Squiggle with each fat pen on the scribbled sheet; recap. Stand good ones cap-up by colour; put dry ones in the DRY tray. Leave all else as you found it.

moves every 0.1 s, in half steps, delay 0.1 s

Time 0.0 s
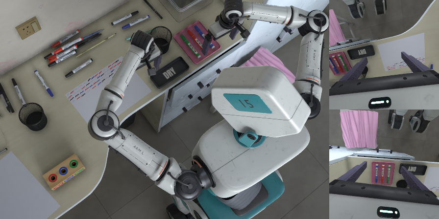C571 R580858447500600500417500445128e654800441 L502853408500600500417500445128e476789338

hold
B495500502
B483500505
B468500510
B455499515
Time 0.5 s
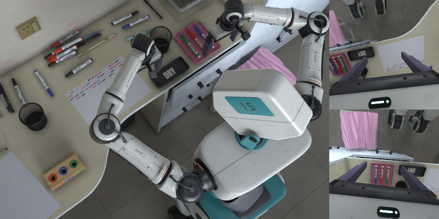C571 R582858441500600499417500444128e656800436 L505853401500600500418500443128e479789330

B447499518
B446499518
B450499516
B459500513
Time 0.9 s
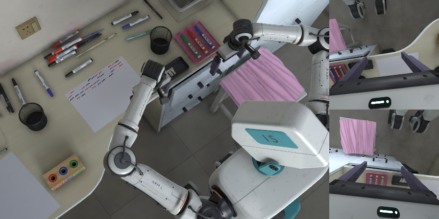C571 R589857421500600500421500439128e663800420 L514853377500600500421500439128e492789305

B472500509
B488500505
B499500506
B502500515
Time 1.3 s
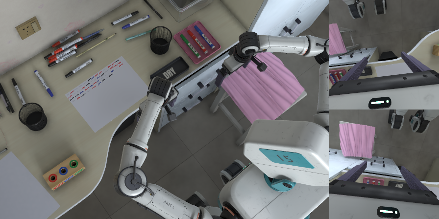C571 R591857414500600500422500438128e666800415 L517852369500600500422500437128e497789297

B500500528
R499498496 B498500541
L499500496 B497500551
B497500559
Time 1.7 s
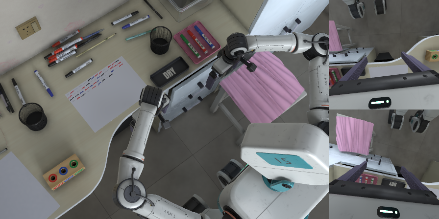C571 R576858410500600500430500429128e650800419 L509853356500600500430500429128e497789282

R498500501 B497500566
B497500572
B497499575
R499500498 L499500498 B497499576
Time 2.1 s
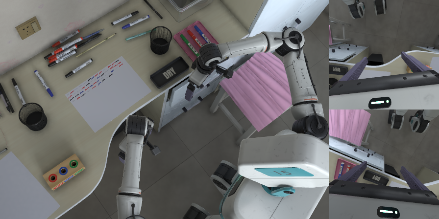C571 R552858398500600500447500415128e623800422 L498853330500600500447500415128e503789255

B497500574
B497500571
B497500566
B498500559
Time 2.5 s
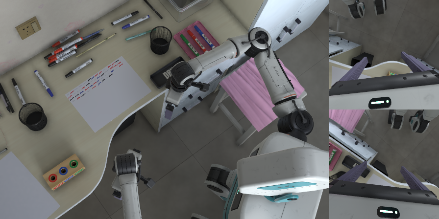C571 R534858382500600500464500407128e601800420 L494853305500600500464500407128e511789235

R501500502 L501500502 B498500550
R501500502 B498500540
B499500528
L501498502 B500500516
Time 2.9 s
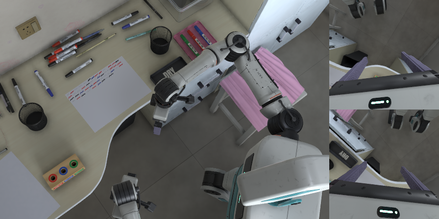C571 R522857367500600500479500402128e579800415 L494853286500600500479500402128e523789217

R501500504 L499500504 B502500504
B509500493
B520500482
B532499473
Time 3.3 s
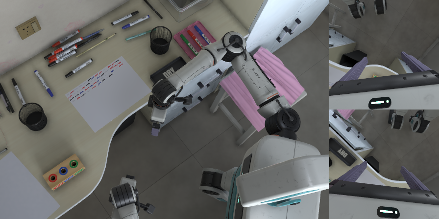C571 R520857370500600500477500403128e578800416 L490852289500600500477500403128e518789219

B543498464
L499500502 B552498457
R501502502 B558498452
B562497449
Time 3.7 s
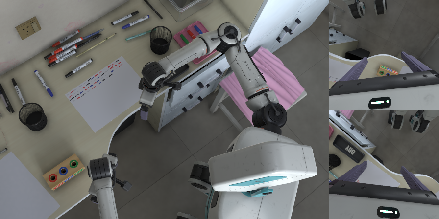C571 R511857386500600500467500406128e575800424 L473853308500600500467500406128e498789233

B564497447
B564497447
B561497449
B555497454
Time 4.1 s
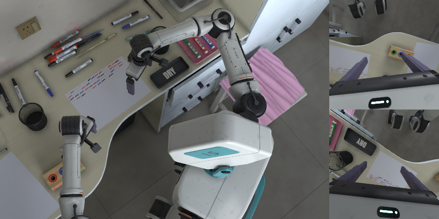C571 R501858410500600500452500412128e570800437 L450853340500600500452500412128e464789261

B548498460
L502500499 B539499467
B528499476
B516500486
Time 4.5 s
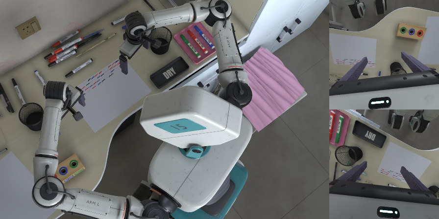C571 R496858429500600500442500418128e568800449 L438853365500600500442500418128e440789287

R499498498 L501498496
hold
L499498498
hold
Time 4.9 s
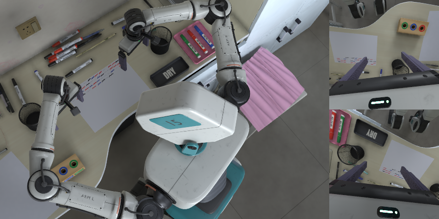C571 R496857431500600500441500419128e568800451 L437853367500600500441500419128e436789292

hold
hold
R519492493500524500460 L509502510502490491460
R540484488500552500460 L519506522503478480460
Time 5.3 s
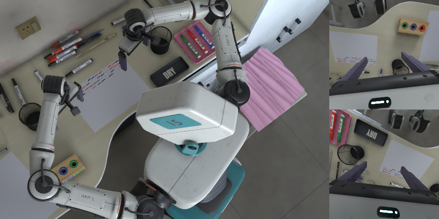C571 R497857430500600500435500424128e569800451 L438853368502600501444502417128e436789293

R562482499500576500460 L525510530504468472460
R577488509500592500500 L529510537505462467500
R583494522498598501500 L533508543507460465500
R580500533498598499460 L533508543507460465460
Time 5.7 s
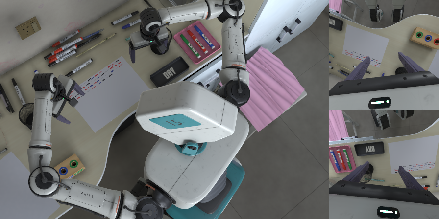C571 R513854432499600500402499479090e585800452 L444855376525597508470515406088e436795296

R576506539498598499460e583508491 L531508543507460467460
R574508541499598498460e579504486 L529508544507460467460
R573512546499598498460 L529506544508460464460
R570516549500598500467 L527508542508460464460
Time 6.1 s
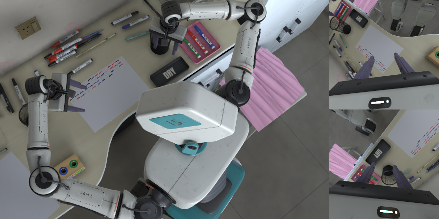C571 R530856441499600500414500551048e603803449 L451857386544586523505524403054e435802296

R567520552499598504500 L527506542507460465480
R565520552500598508500 L527504544507460465500
R563524553501598510500 L527504544507460465500
R561526553501598510500 L523506545507460465500e496532480
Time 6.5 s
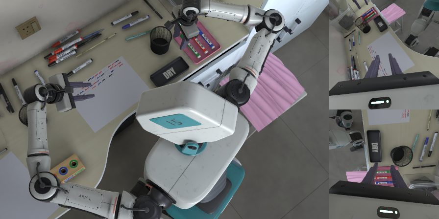C571 R542860451495600501463497593040e617807444 L456858394555573540536523410034e434808294

R557530554501598510500 L521506546507460465500
R557536554501596510500 L523504545507460465500
R555542553503596510500 L521504544508458464500
R549548548503594510500e536512465 L518504543507460467500
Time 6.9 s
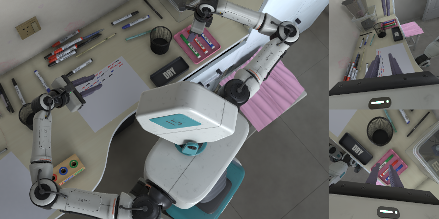C571 R557868464490599508544497590034e633810432 L461859405556553563570510429034e433818288

R538548537501580510500e527512471 L514504535506468471500
R524544526502560508500e516508483 L515504529504476478500
R512534513501532504500 L510504520503486489500
R506524505 L505504511
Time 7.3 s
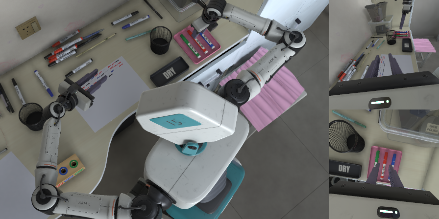C571 R562877470489598514579500562034e637812428 L464860411551543575583500443034e434823286

R502512501 L504502505
R500504500
hold
L500500500
hold
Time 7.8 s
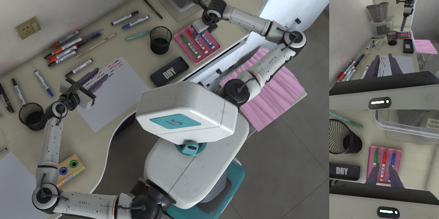C571 R563880471489598514579500561034e637812428 L465860412551542575583500444034e434823287

hold
R499526498
R499548498
R500550500
R500540500
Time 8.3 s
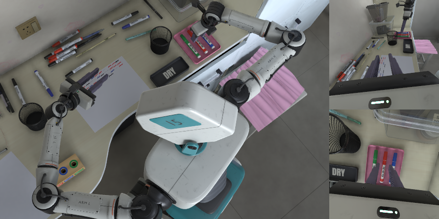C571 R563886470489598514579500561034e637812428 L465860413551542575583500444034e434823287

R500530500
R500520500500500500466
R500510500
hold
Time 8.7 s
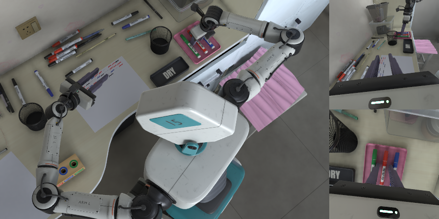C571 R563892470489598514579500561034e636811429 L465860413551542575583500444034e434823287

hold
hold
hold
R500496500
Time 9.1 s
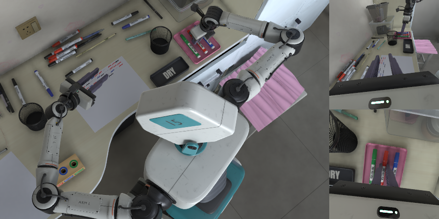C571 R563892470489598514579500561014e636811429 L465860412551542575583500444034e434823287

R499468498
R496432499500498500500
R488400495501488502500
R481382491500476506500e499512498
